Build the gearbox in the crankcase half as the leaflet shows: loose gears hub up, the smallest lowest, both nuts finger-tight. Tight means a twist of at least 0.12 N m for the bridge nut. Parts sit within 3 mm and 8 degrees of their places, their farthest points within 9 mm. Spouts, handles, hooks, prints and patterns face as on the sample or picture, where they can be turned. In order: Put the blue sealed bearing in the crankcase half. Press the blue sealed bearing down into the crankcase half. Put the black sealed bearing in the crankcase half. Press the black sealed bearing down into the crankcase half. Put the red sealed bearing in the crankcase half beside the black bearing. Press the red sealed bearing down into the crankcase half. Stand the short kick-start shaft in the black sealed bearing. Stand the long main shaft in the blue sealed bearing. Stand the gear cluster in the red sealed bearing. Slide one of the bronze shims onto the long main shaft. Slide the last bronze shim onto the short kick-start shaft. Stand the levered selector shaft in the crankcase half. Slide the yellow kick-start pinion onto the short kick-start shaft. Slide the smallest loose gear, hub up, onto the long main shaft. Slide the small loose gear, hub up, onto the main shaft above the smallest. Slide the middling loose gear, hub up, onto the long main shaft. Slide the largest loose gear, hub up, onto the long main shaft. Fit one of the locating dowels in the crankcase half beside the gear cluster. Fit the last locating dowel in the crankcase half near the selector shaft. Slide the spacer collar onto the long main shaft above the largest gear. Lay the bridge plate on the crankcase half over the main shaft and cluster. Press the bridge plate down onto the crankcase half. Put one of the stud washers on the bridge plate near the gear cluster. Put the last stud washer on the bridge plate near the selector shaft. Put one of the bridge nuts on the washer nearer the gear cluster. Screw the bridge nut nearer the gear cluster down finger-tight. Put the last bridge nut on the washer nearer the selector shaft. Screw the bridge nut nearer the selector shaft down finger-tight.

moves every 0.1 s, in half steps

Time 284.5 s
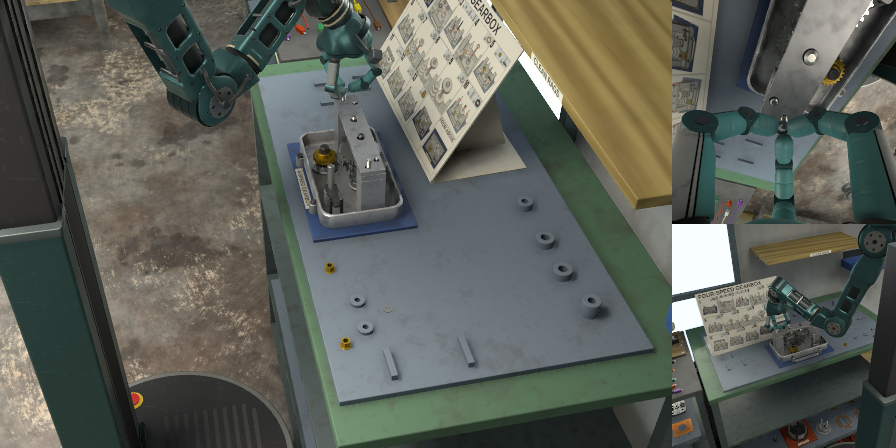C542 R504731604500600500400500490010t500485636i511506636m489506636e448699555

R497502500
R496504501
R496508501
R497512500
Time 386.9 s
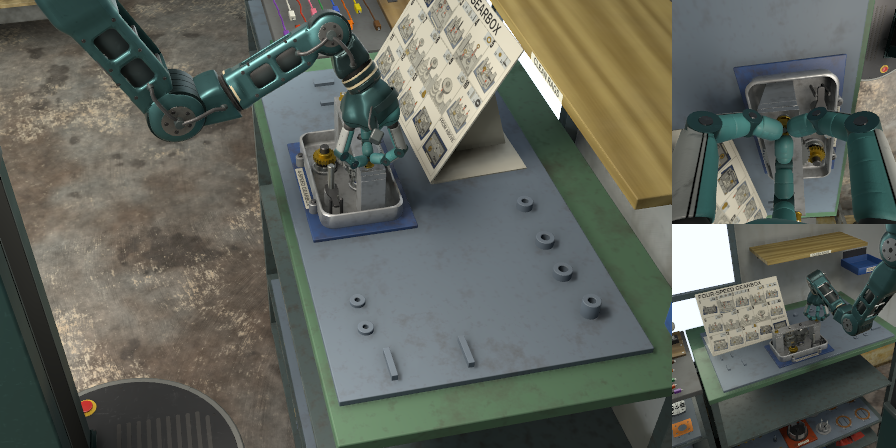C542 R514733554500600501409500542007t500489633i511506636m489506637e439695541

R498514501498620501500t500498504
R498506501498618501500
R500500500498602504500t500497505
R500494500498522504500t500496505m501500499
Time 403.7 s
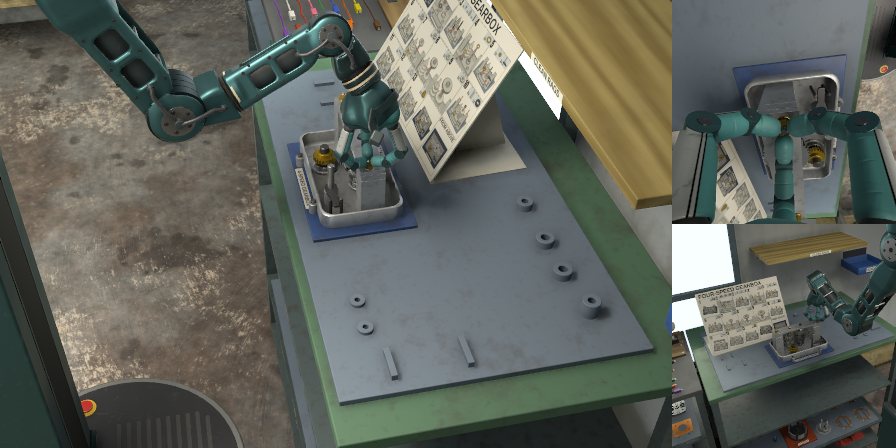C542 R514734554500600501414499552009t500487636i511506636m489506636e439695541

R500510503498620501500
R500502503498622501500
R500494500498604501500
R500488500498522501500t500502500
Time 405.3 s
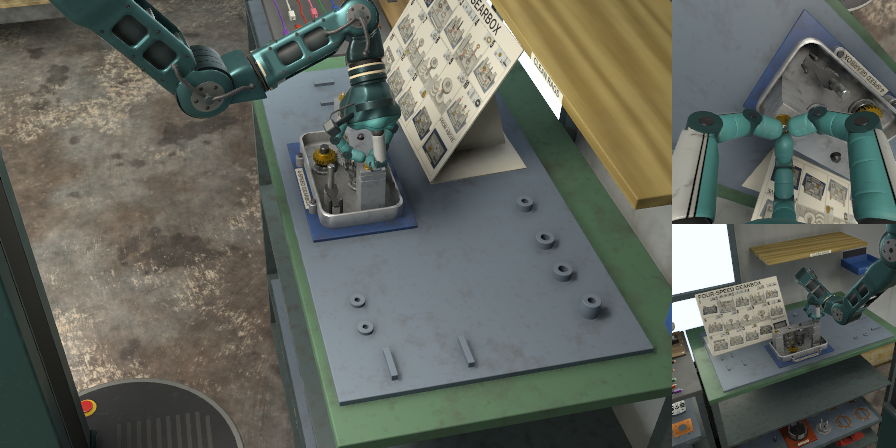C542 R514733554500600501472499596008t500489636i511507637m490506637e449688547

R497490500498434501500
R496492498500394500500t500497504
R498496497500384500500t500499501
R498504497500384500500t500501499
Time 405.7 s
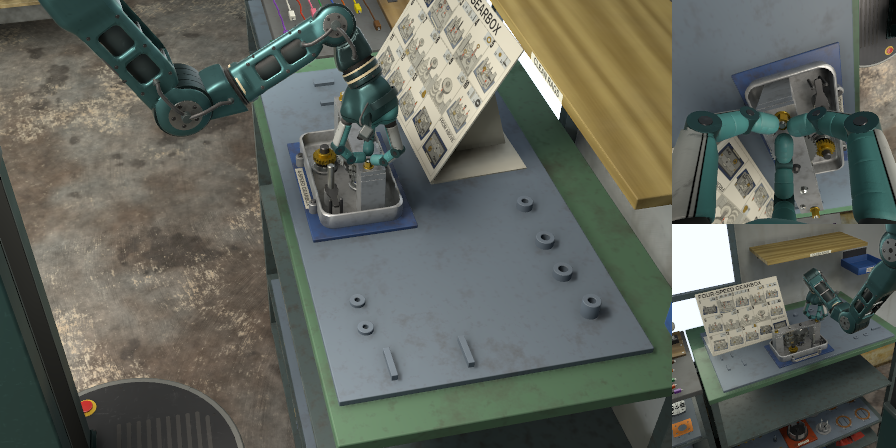C542 R514732554499600500412499547009t500486639i511506637m490506637e441694543

R500512497500400497500t500502498
R502518499500482497500t500502498
R500518500500568500500t500502498
R498516501500610503500m498501502
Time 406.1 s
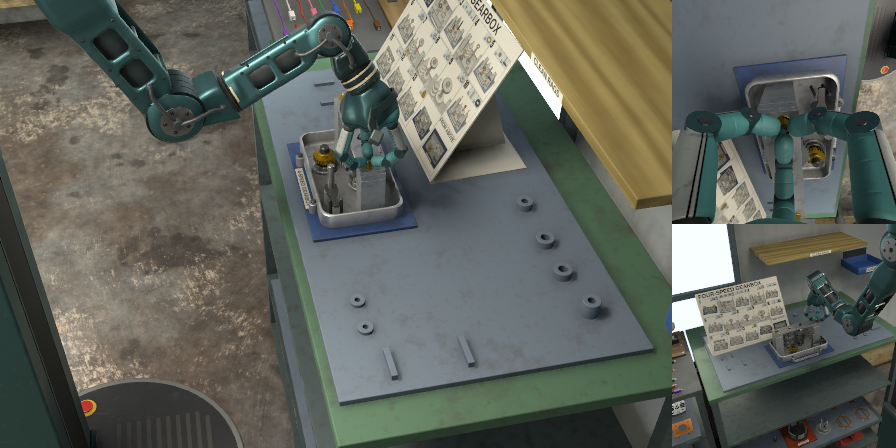C542 R514733554500600501409500542008t500487637i511506637m491505634e439695541

R500514503500620503500
R500506503497622502500t500502499m497502504
R500498500497606502500
R500492500498522501500i499499499m496502505
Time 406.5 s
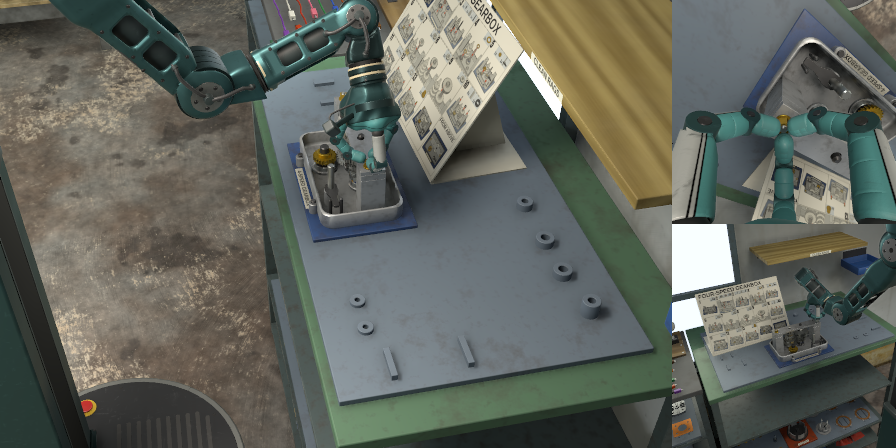C542 R514733554500600501471499596007t500487636i511506637m491505634e449688547

R498488501498434501500t500502499m496502505
R496490501498394501500m499501501
R496494498500384500500t500502499m501500499
R498506497500384500500t500500501m501499498
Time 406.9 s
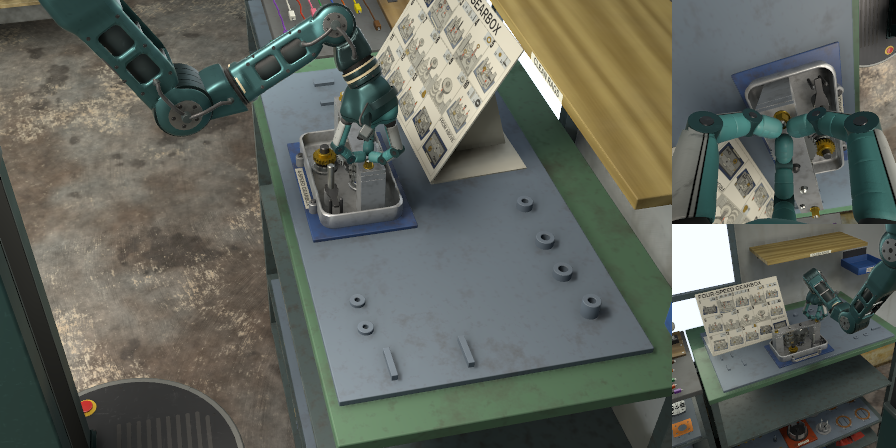C542 R514732554499600500412499547008t500489636i510506636m488507638e441694543

R500514497500400497500t500499501
R502516499500482497500
R500520500500568500500t500497502
R498518501500610503500t500496504i501500501
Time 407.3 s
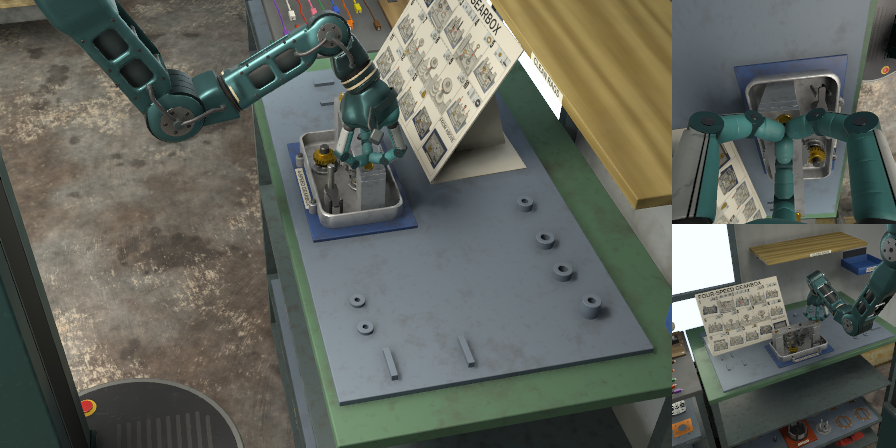C542 R514733554501600501414500551005t500491632i509505634m489506637e438695541

R498514501500620503500t500495505
R498508501498622504500t500494506i502501503
R499502498498606504500t500495506
R498496497497522502500t500497503i499500500m503498498
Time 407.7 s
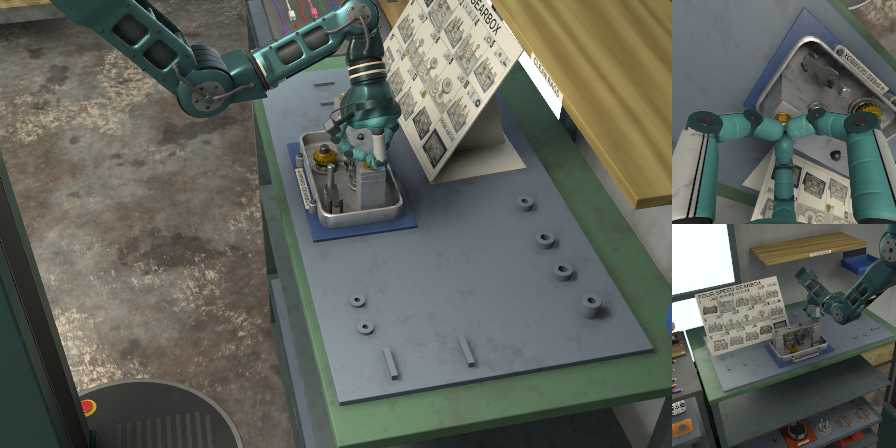C542 R515733554500600501472499596007t500489634i510506636m489506637e449688547

R496492498498434501500t500497504i501501501m501500500
R494492499500392500500
R495496496500384500500t500500501
R498506497500384500500
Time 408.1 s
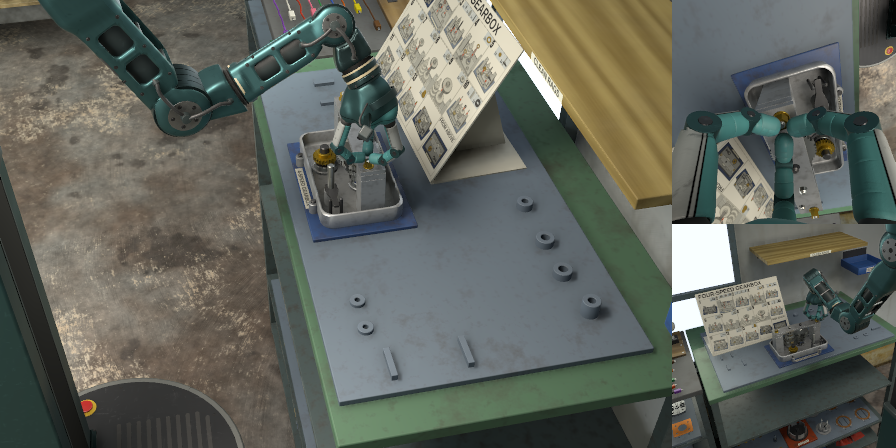C542 R514732554499600500412499548008t500487637i511506636m490506637e441694543

R502512499500400497500t500501499
R503516498500482497500
R500518500500570500500
R498516501500610503500
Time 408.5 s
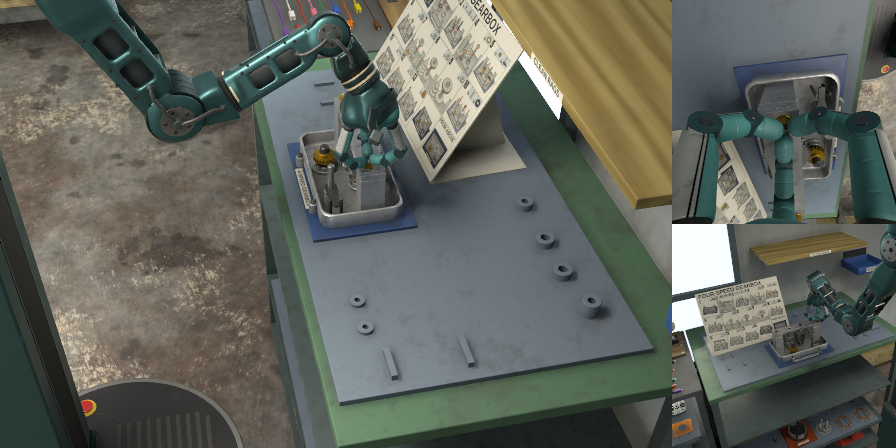C542 R514734554500600501409500542007t500490634i511507637m489506637e438695541

R498514501500620503500t500497504
R498506501498622504500i498499500
R497500500498606504500t500497503i497498498m502499498
R496494498497522502500t500500501i495497496m505497496
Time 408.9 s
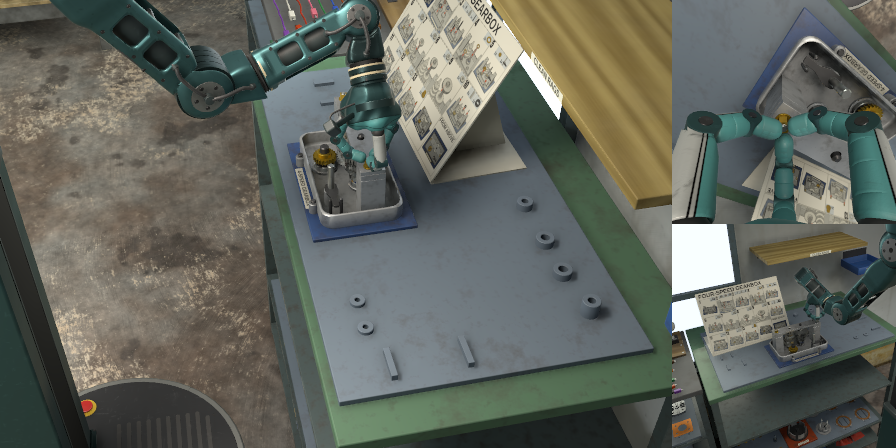C542 R515733554500600501472499596007t500488635i511506637m490506636e449688547

R496490498498434501500t500502499i494497495m506497495
R496490498500392500500t500502499i495497496m504498497
R496494498500384500500t500499502i502501502m496502503
R498498497500384500500
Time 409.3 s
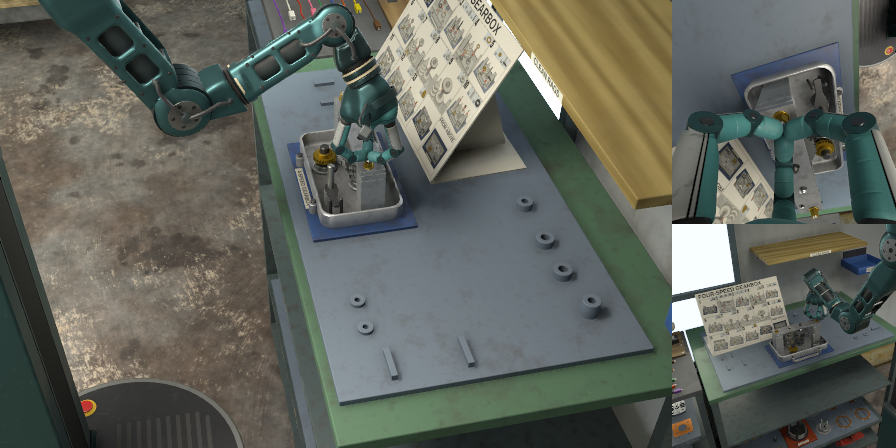C542 R514732554499600500412499547004t500489635i509505635m492505635e441694543

R502500499500392497500t500498502
R503500498500434497500
R502500499500476500500
R498500501500496500500
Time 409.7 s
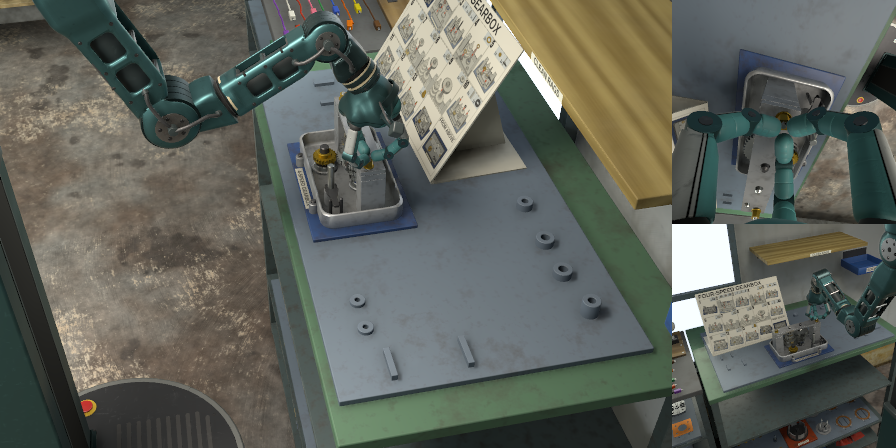C542 R514732554500600500400500508008t500488637i511506637m489506637e437696539

hold
R500502500
R502508499
R500514497500508500500
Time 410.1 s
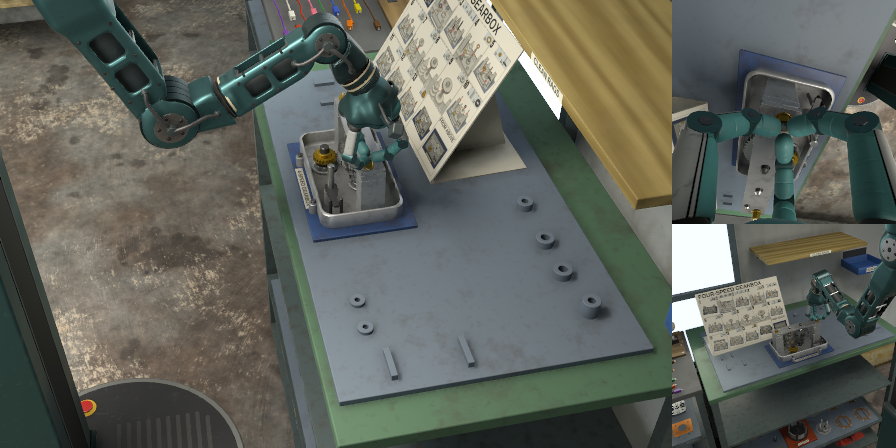C542 R514732554500600500400500508008t500488637i511506637m489506637e437696538

R499516498501550502500
R497518500500594503500
R498516501498614501500
R498514501498618501500t500497504
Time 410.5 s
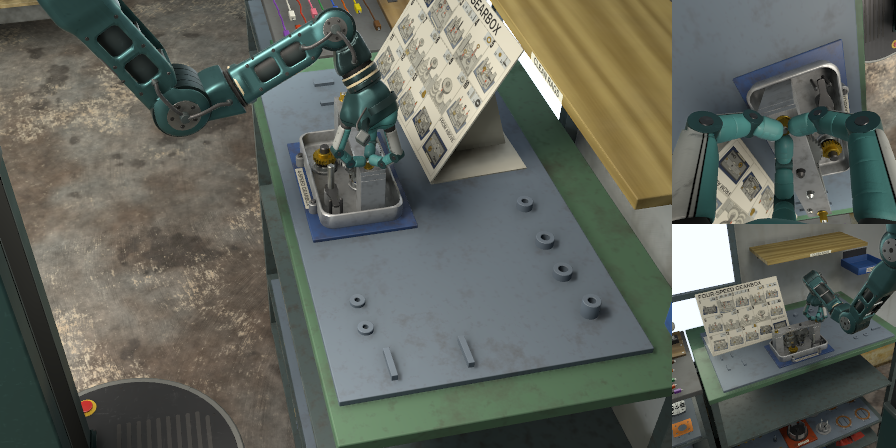C542 R514734554501600501428500570008t500490633i512507637m489506637e441694543

R498508501500620503500t500497505
R499500498498604504500t500496505i498499499
R497494500497520502500t500496506
R496490501498432501500
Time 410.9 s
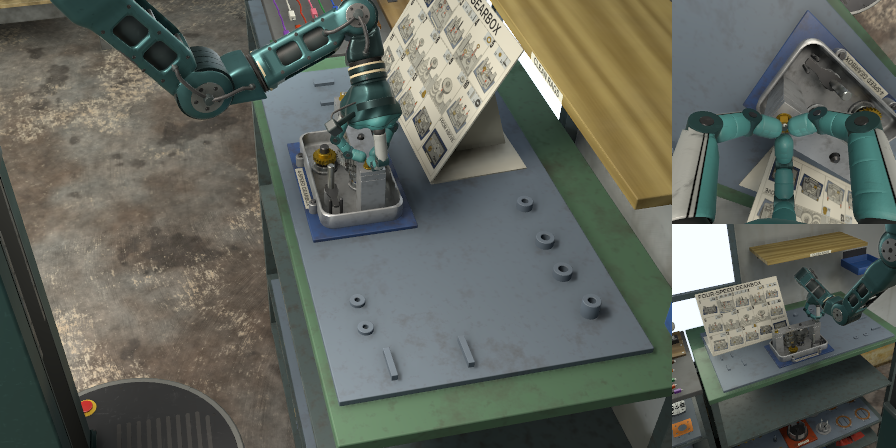C542 R514733554500600500460500592008t500488637i511506637m489506637e449689547

R494492499501390502500t500496504
R498498497501382502500
R500506497502384499500t500499500
R502514499500400497500t500501499
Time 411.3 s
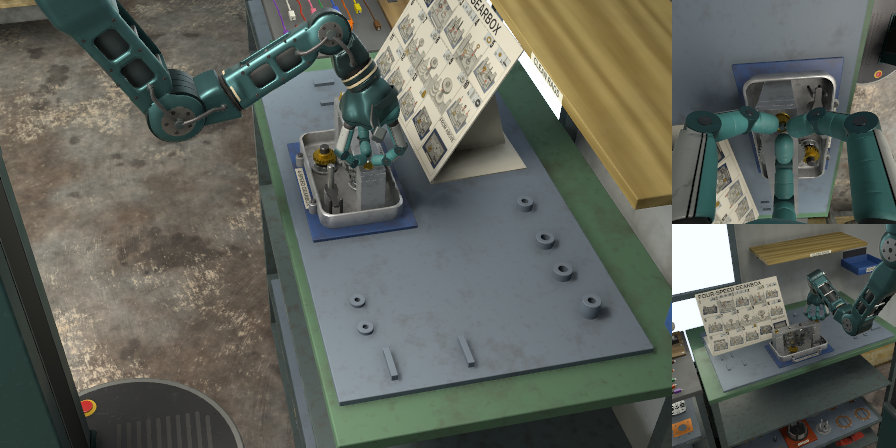C542 R514733554499600500404499529010t500485639i510506636m489506637e439695541

R502516499499482498500t500502497
R500516500500570500500t500502497
R500512503500610500500t500502498i500500501
R500506503498618501500
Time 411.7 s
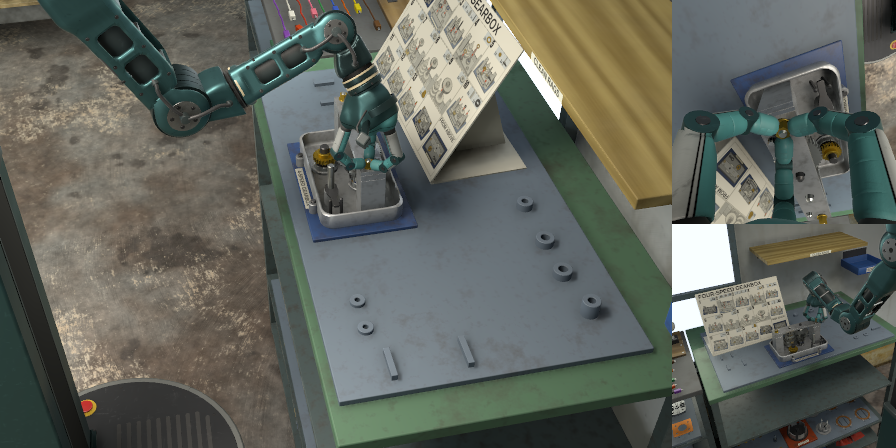C542 R514735554499600501428499569011t500485637i512507637m488507637e441694543

R501498502498620501500t500503498
R500490500497604500500t500504498m502499499
R500482500497524500500i499499499
R498480501500434500500
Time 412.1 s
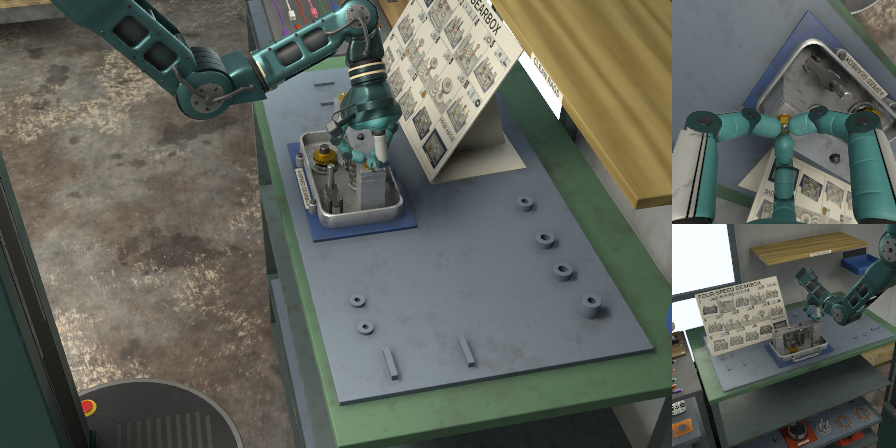C542 R515733554499600500459499591009t500488636i512507637m489506637e448689547

R496490501500392500500t500502499i498499498
R496498498500384500500t500501500
R498506497500384500500t500499501
R502512496499400498500
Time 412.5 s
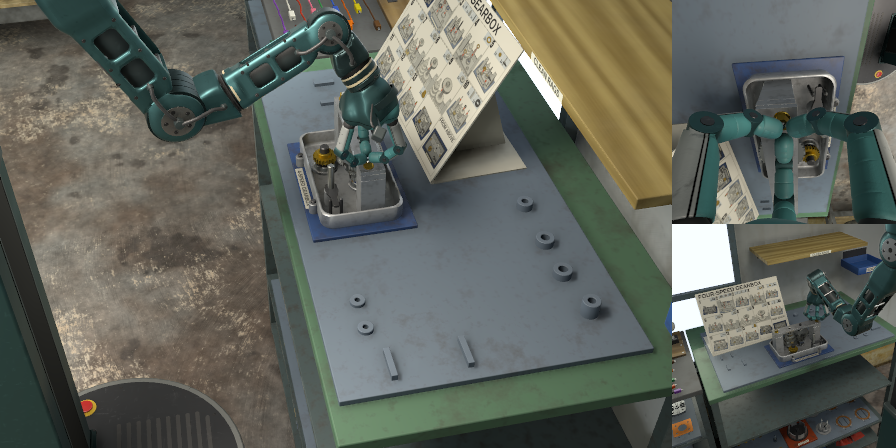C542 R514733554499600500404499528006t500490635i510506636m490506636e439695541

R502516496499482498500t500498501
R500520500500570500500
R498518501500610503500t500496504i501500501m499500500
R498516501500620503500t500495506
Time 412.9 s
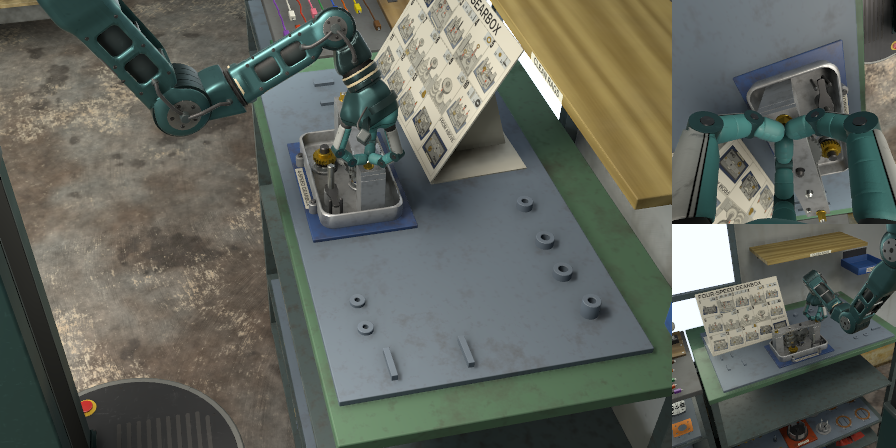C542 R514733554500600501427500569005t500491632i509505634m489506636e441694543

R498510501500622503500t500494507i502501503
R499502498497606502500t500495504i501501501m501499499
R499496498497522502500t500498502i498499499m504497497
R496492498498434501500t500497504i501501501m501500500
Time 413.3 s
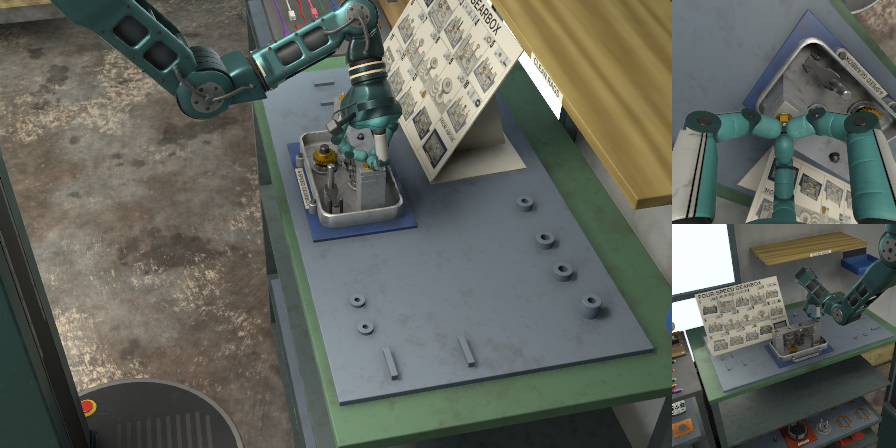C542 R515733554499600501459499591006t500488635i510506635m491505635e449689547

R493492497500392500500
R495494496500384500500t500500501
R498498497500384500500
R502500499500392500500
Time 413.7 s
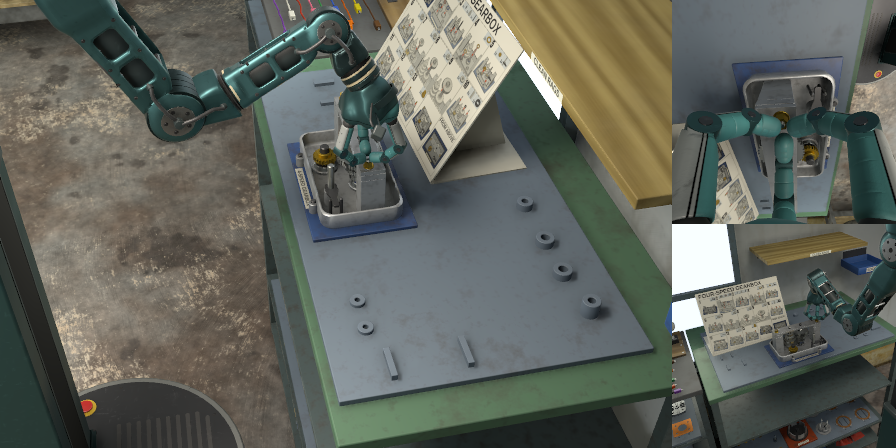C542 R514732554499600500407499537007t500488637i511506636m490506636e439695541

R503500498500432497500
hold
hold
R498500501
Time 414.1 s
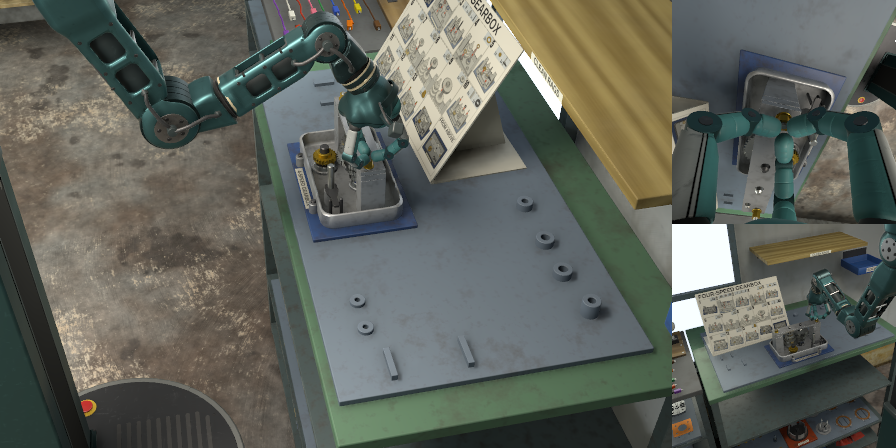C542 R514732554500600500400500508007t500488636i511506636m490506636e437696538

hold
hold
Rt500495500i504503500m495503500
hold
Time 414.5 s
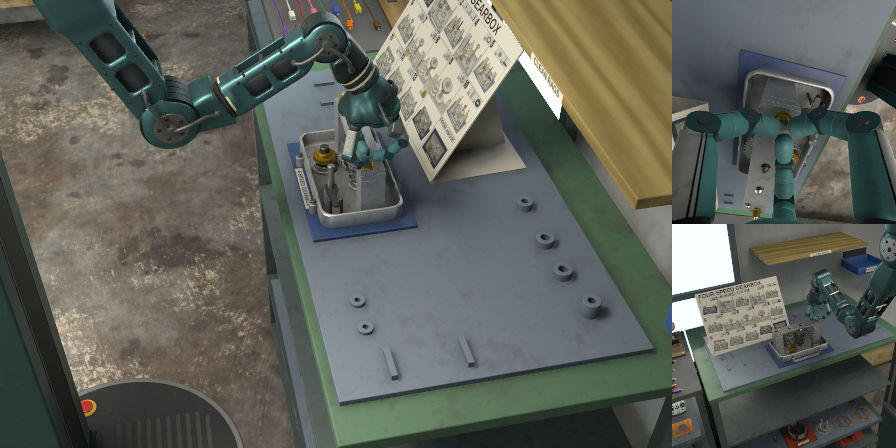C542 R514732554500600500400500509012t500486636i512507636m488507636e437696538

hold
hold
hold
R500502500
R500506500
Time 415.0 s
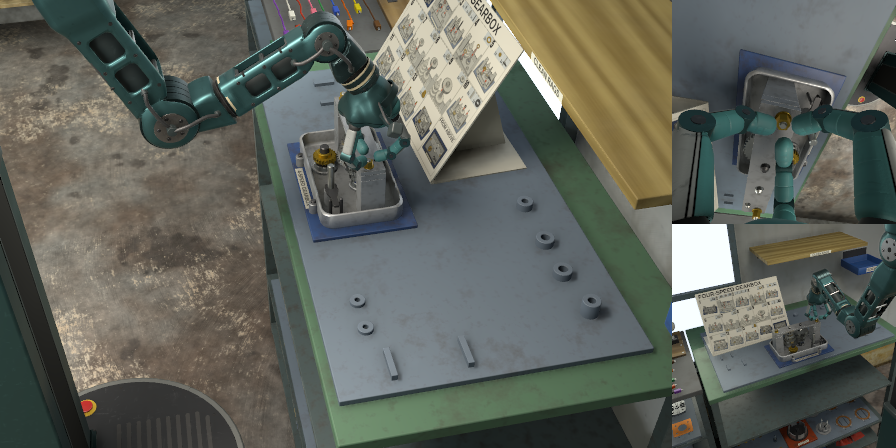C542 R514732554500600500400500509018t500483636i515509636m485509636e437696538

R500512500
R502514499
R500512500
R500508500
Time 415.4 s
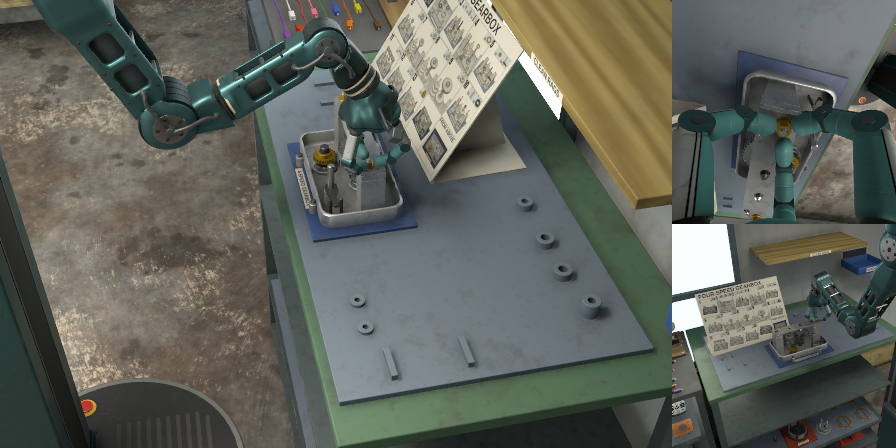C542 R514735554500600500400500509018t500483636i515509636m485509636e436697538

R500504500
hold
hold
Rt500503500i498499500m502499500
Rt500505500i496498500m504498500
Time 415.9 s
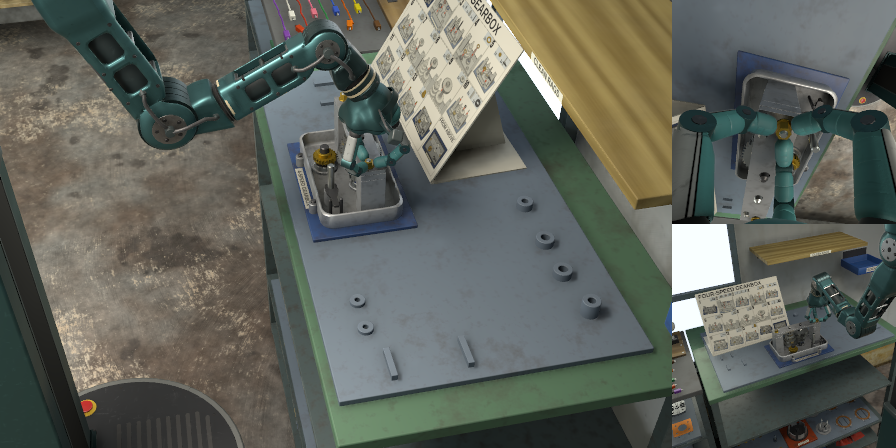C542 R514735554500600500400500509016t500484636i514508636m486508636e436697538

R499500498t500505500
Rt500505500i496498500m504498500
Rt500499500i496497500m502499500
Rt500503497i495497497m505497497
Rt500511491i486492488m514492488
R500500500t500518485i479488478m522487478
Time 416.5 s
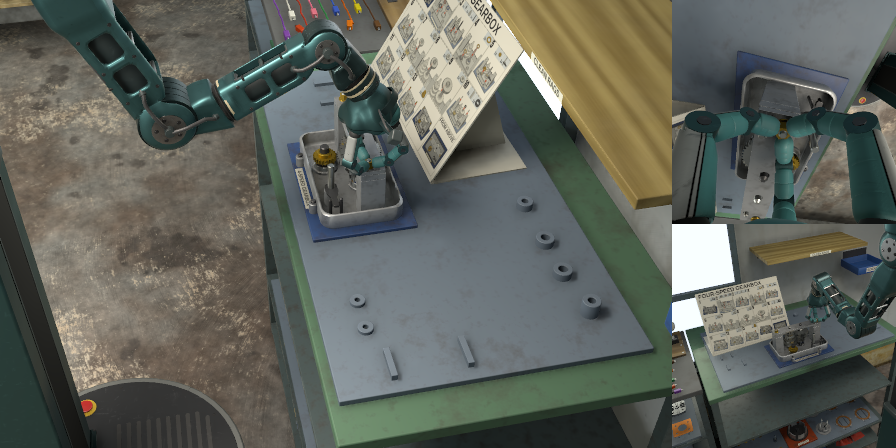C542 R514735554500600500400500509008t500487636i510506636m489506636e436697538

Rt500519484i478487476m523487476
Rt500519485
R500498500500502500500
R500498500500522500500
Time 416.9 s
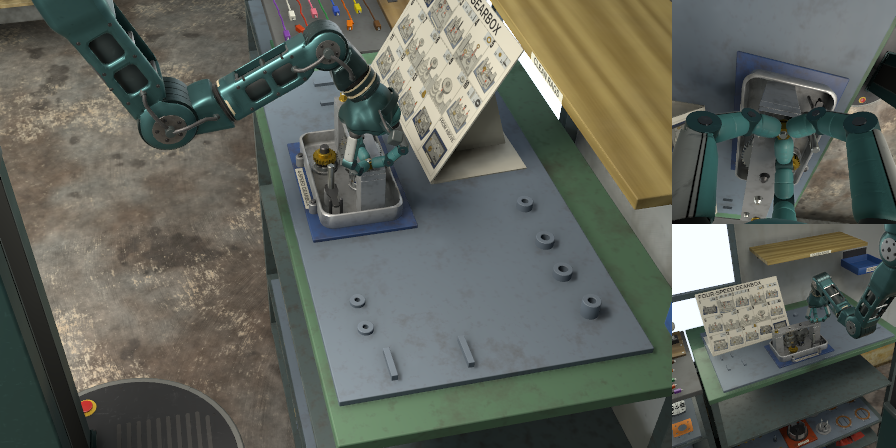C542 R514735554500600500400500509008t500488636i510506636m489506636e436697538

R500498500500548500500
R500498500498574501500
R500498500498596501500
R500498500499606498500
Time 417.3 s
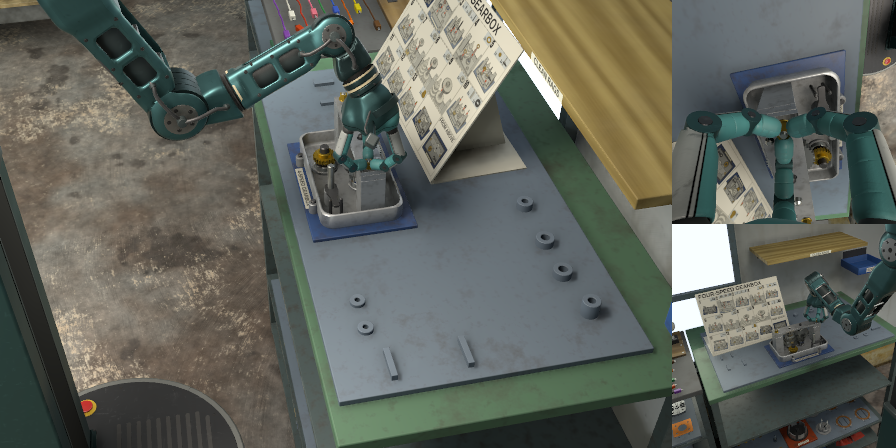C542 R514735554499600500413499550008t500488636i510506636m489506636e440694542

R500498500499608498500
R500498500500608500500
R500498500500602500500
R499498498498564501500
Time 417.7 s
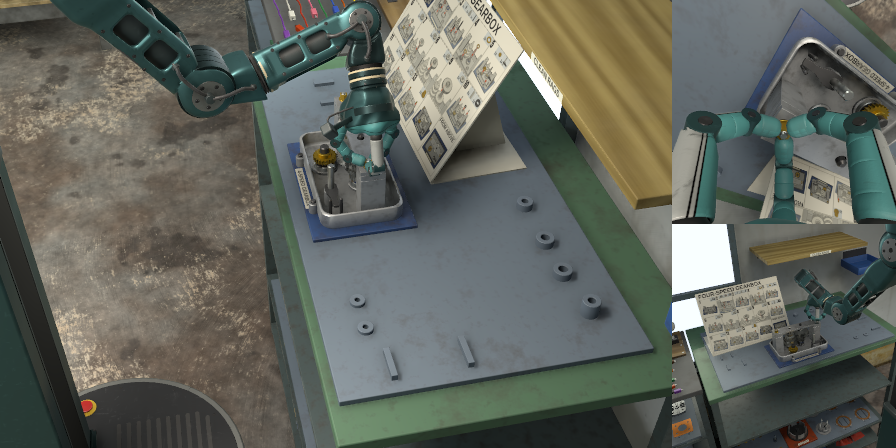C542 R514735554500600500484499599008t500488636i510506636m489506636e451687547

hold
hold
hold
Rt500510493i487492489m513492489
Rt500500499i499500500m501500500
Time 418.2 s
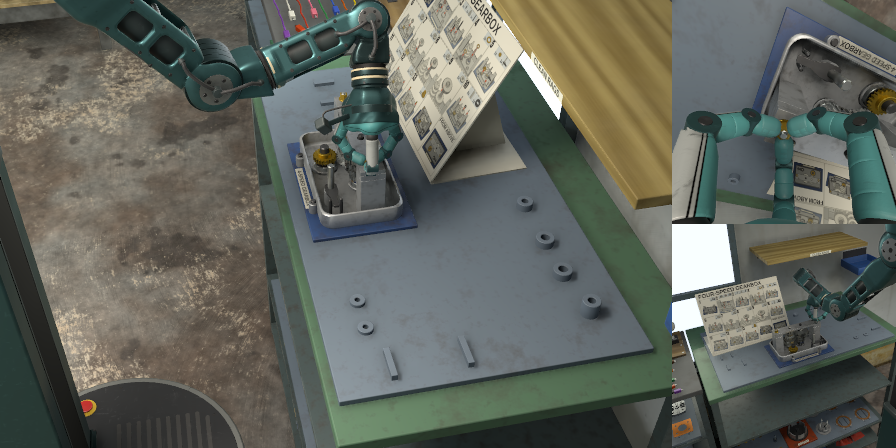C542 R514735554499600500493500600008t500488636i511506636m489506636e452686548

Rt500499500i501500500m499500500
Rt500498500i501501500m499501500
Rt500498500i502501500m498501500
Rt500497500i502501500
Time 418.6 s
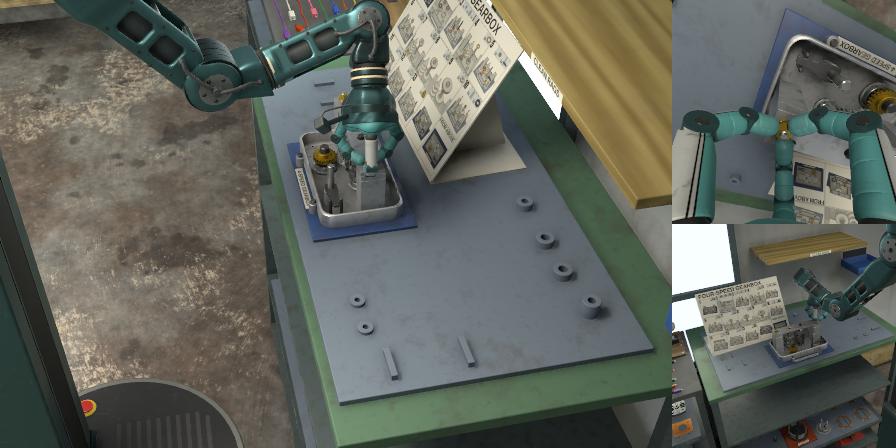C542 R514735554499600500494500600012t500486636i512507637m487508637e452686548

Rt500497500i503502500m498501499
Rm498501499
hold
hold
hold
Rm500500501
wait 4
R501500502
hold
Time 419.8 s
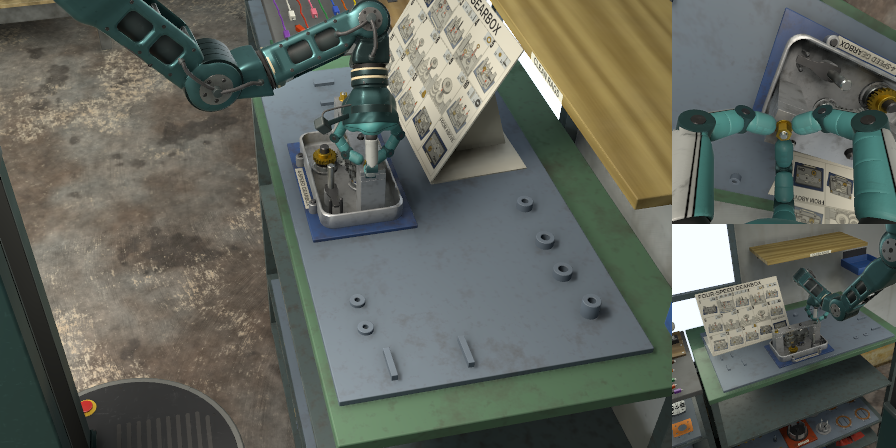C542 R514735554499600500494500600018t500483636i515509637m485509637e452686548

hold
hold
R503482500500500497500t500505500i495497500m505497500
R508462501499498496500
R518448502500494493500t500505500
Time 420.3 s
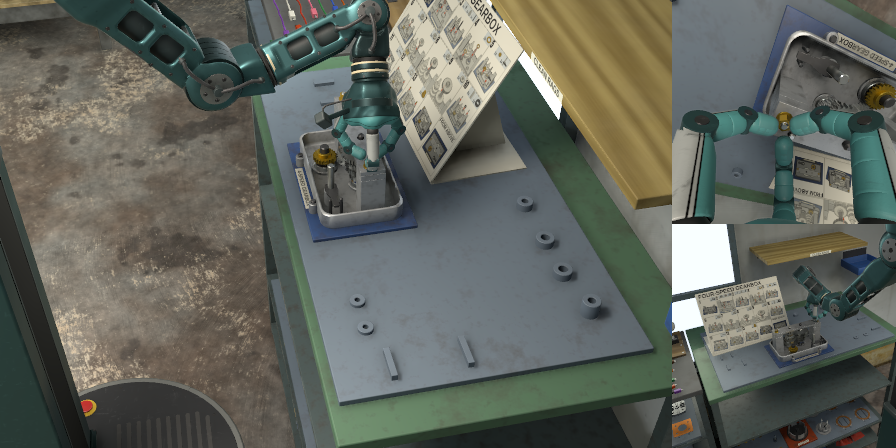C542 R515731554501600500493500600012t500486637i512507637m488507637e453685548

R529440499499490488500t500504500i495497500m505497500
R538428497498486484500t500504500i495497500m505497500
R542416497495486484500t500505500i495497500m505497500
R539408496494484485500t500505500i496497499m505497499
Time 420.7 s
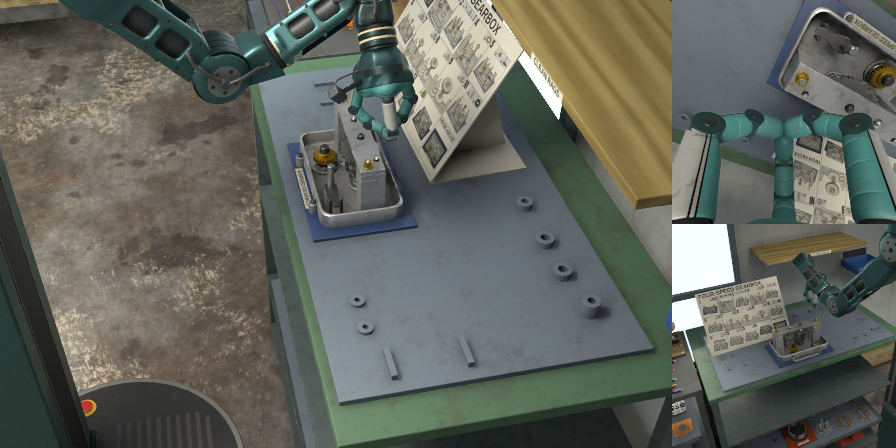C542 R523715553512599499484503599001t500491637i507504637m492504637e456682549

R535406494492482486500t500503500i499499499m502499499
R529406496490480490500t500502498i495497496m505497496
R521414502490478493500t500503497
R501462514495476504500
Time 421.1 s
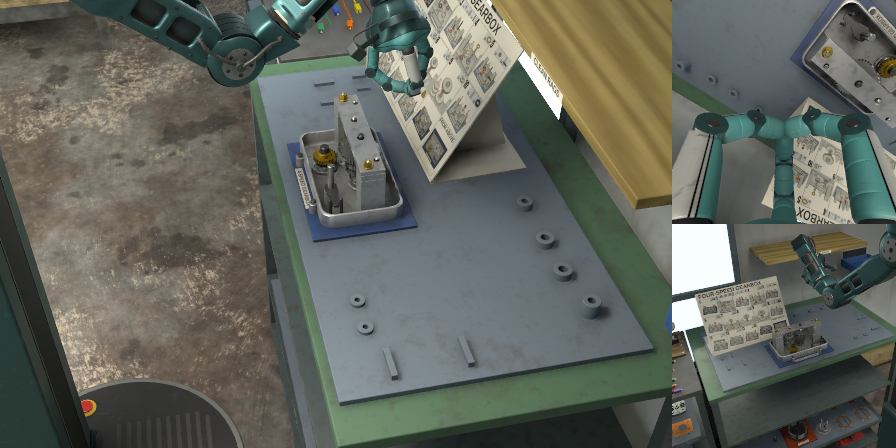C542 R530695553520598495470511595000t500492637i507504638m493504638e462677552

R476518525502478516500
R463560524504486522500
R458582518505498521500t500502499
R463592510506504518500
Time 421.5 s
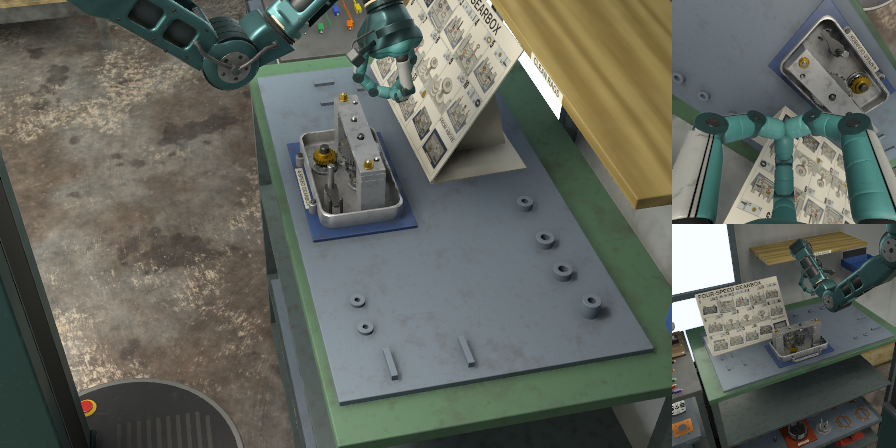C542 R523705558507600499459504591000t500492637i507504638m493504638e458680552

R471594504503504515500
R484588502
R494580502
R498564501
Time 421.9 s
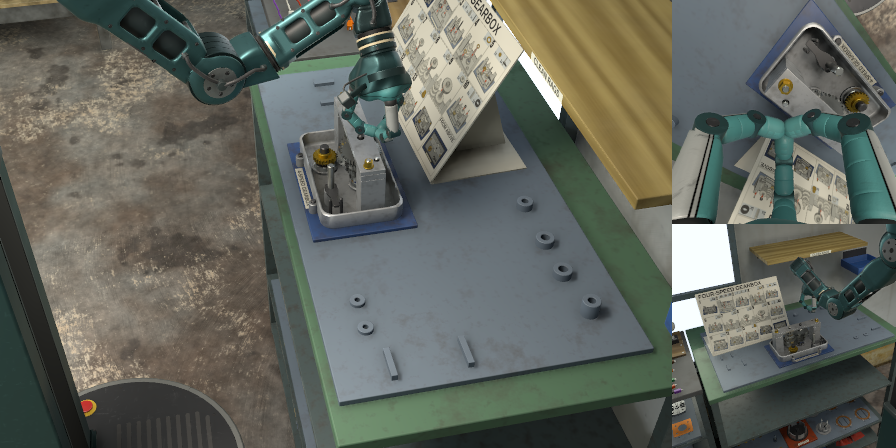C542 R518725558500600500461500592000t500492637i507504638m493504638e453685550

R500546500
R502524499
hold
hold
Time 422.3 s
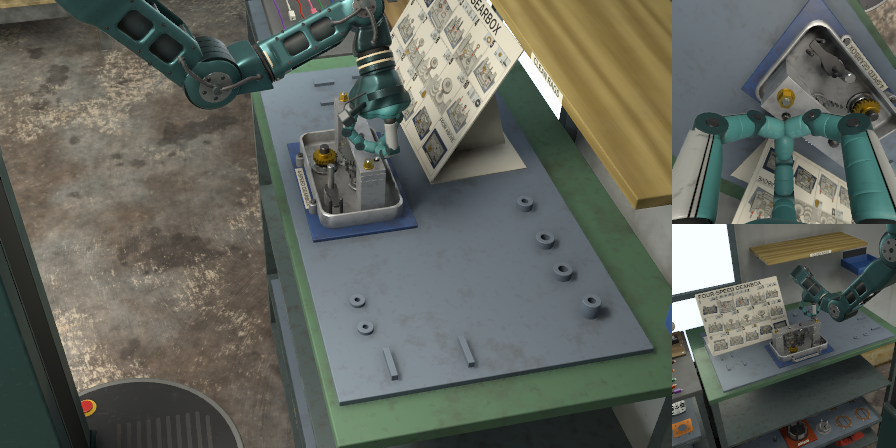C542 R518731558500600500461500592000t500492637i507504638m493504638e452686549

hold
hold
R498508501
R498516501
R498518501
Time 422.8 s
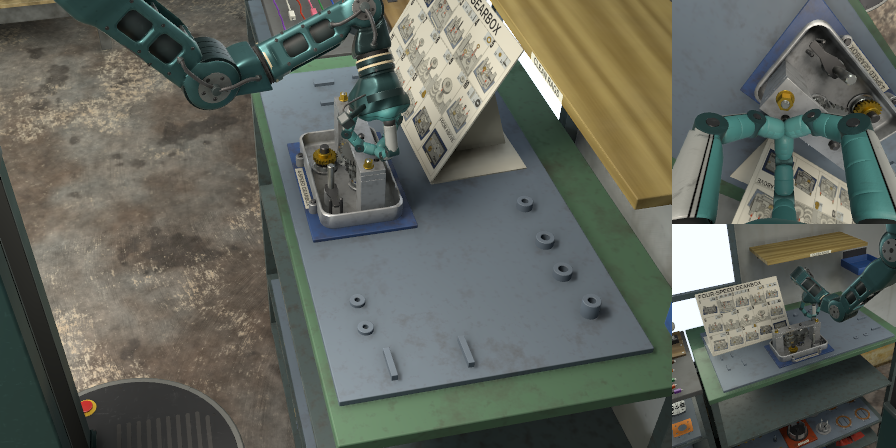C542 R518732558500600500461500592000t500492637i507504638m493504638e451686549

R500516500
R497514500
R496514498
R494518499i495497497m505497497
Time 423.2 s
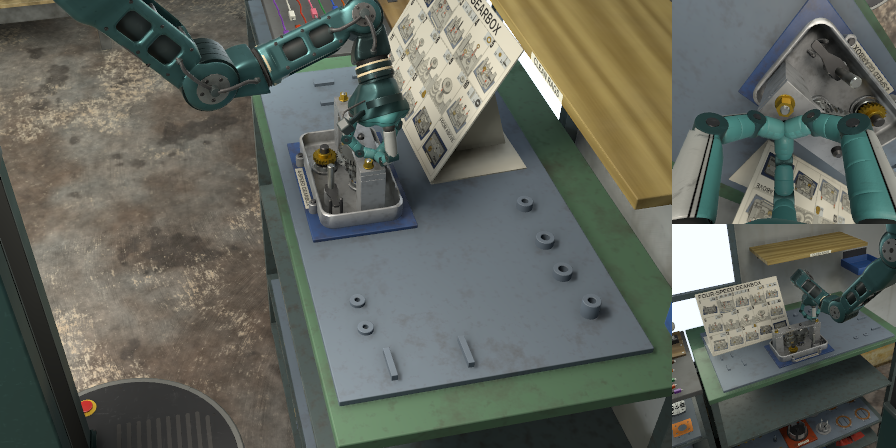C542 R518735559501600500461500592000t500492636i507504637m493504637e451687549

R493522497t500502499
R490528497t500503498i494496496m507496496
R490534497i494496497
R490534497
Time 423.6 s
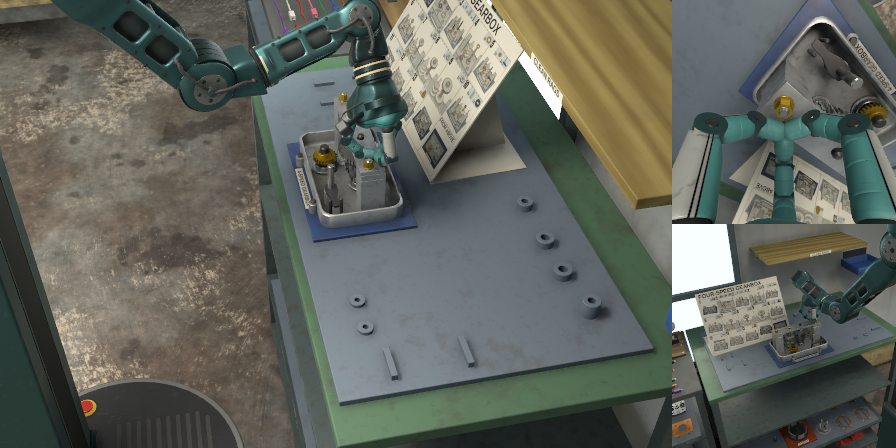C542 R518736559502600500461501592000t500493635i506504635m493504636e450687549

R490530497t500503500
R496514498
R502494499
R502486499
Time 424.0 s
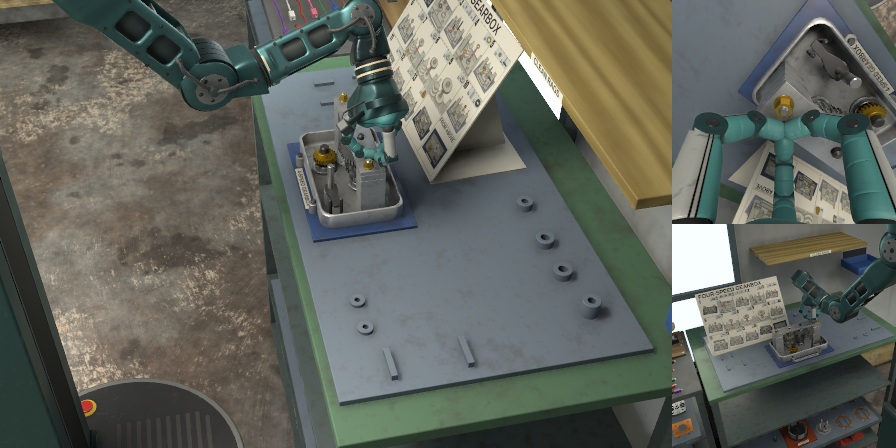C542 R518735559500600500461500592000t500493636i506504637m493504637e451687549

R502482499
R497486500t500504497i493496495m507496495
Rt500505497m508495494
Ri492495494
